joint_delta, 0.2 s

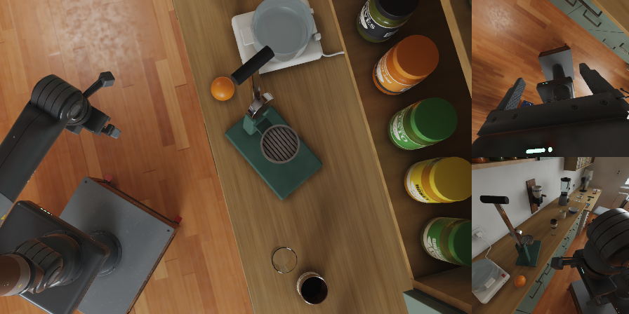R joints 1 -1 0 91 0 90 -2, 481 -12 338, 0 0 -100, 0 -100 0, 110. Camera 482 -384 1383, 9 4 -100, 50 -86 1

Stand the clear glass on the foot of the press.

hold
